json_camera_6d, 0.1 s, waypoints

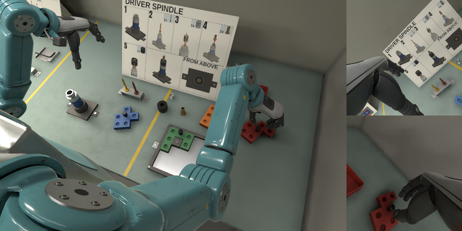R 279 19 696, 7 50 86, 95 22 -21, 31, tips 15 24 124, 24 70 126, 7 70 125. L -250 -191 657, 8 50 86, -41 80 -43, 96, tips 15 12 123, 21 -106 124, 4 -106 125. Base. Camera 1565, -8 -50 -86
{"right": {"position": [0.279, 0.019, 0.696], "rotation": [0.300, -0.835, 0.462, 0.951, 0.224, -0.211], "gripper": 0.031, "thumb": [0.015, 0.024, 0.124], "index": [0.024, 0.070, 0.126], "middle": [0.007, 0.070, 0.125]}, "left": {"position": [-0.250, -0.191, 0.657], "rotation": [0.909, 0.320, -0.268, -0.410, 0.804, -0.431], "gripper": 0.096, "thumb": [0.015, 0.012, 0.123], "index": [0.021, -0.106, 0.124], "middle": [0.004, -0.106, 0.125]}, "base": [0.000, 0.000, 0.000]}

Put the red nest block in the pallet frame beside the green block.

{"right": {"position": [0.282, 0.033, 0.719], "rotation": [0.299, -0.835, 0.462, 0.952, 0.223, -0.212], "gripper": 0.032, "thumb": [0.015, 0.024, 0.124], "index": [0.023, 0.070, 0.126], "middle": [0.007, 0.070, 0.125]}, "left": {"position": [-0.249, -0.191, 0.657], "rotation": [0.909, 0.320, -0.268, -0.410, 0.804, -0.431], "gripper": 0.096, "thumb": [0.015, 0.012, 0.123], "index": [0.021, -0.106, 0.124], "middle": [0.004, -0.106, 0.125]}, "base": [0.000, 0.000, 0.000]}
